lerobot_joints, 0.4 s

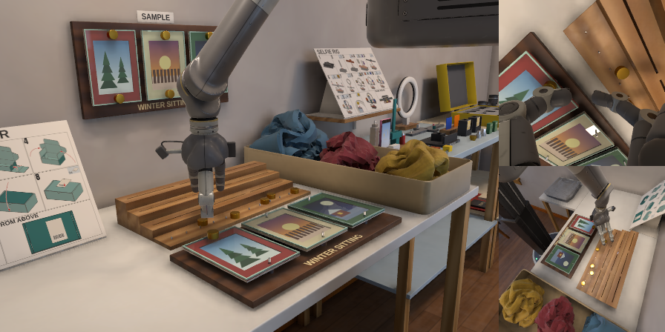R joints 39 76 40 105 104 -45 -55, 549 -36 76, 2 -1 -100, 58 -82 2, 27, tips 0 -26 158, 30 124 157, 0 24 160, -30 125 157. Torso joints 985. Camera 16 666 401, 50 -83 -25, -86 -51 -3
{"j1.pos": 39.1, "j2.pos": 75.8, "j3.pos": 40.2, "j4.pos": 104.6, "j5.pos": 104.2, "j6.pos": -44.7, "j7.pos": -55.5, "grip.pos": 18, "thumb_x.pos": 0.0, "thumb_y.pos": -26.4, "thumb_z.pos": 157.9, "index_x.pos": 30.3, "index_y.pos": 124.4, "index_z.pos": 157.1, "middle_x.pos": 0.0, "middle_y.pos": 24.0, "middle_z.pos": 160.1, "ring_x.pos": -30.3, "ring_y.pos": 125.0, "ring_z.pos": 156.5, "t1.pos": 985.2}

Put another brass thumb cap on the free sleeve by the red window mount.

{"j1.pos": 35.6, "j2.pos": 74.5, "j3.pos": 35.9, "j4.pos": 97.4, "j5.pos": 116.0, "j6.pos": -43.3, "j7.pos": -24.4, "grip.pos": 18, "thumb_x.pos": 0.0, "thumb_y.pos": -26.7, "thumb_z.pos": 158.0, "index_x.pos": 30.3, "index_y.pos": 124.3, "index_z.pos": 157.1, "middle_x.pos": 0.0, "middle_y.pos": 24.1, "middle_z.pos": 160.2, "ring_x.pos": -30.3, "ring_y.pos": 124.5, "ring_z.pos": 156.8, "t1.pos": 984.7}
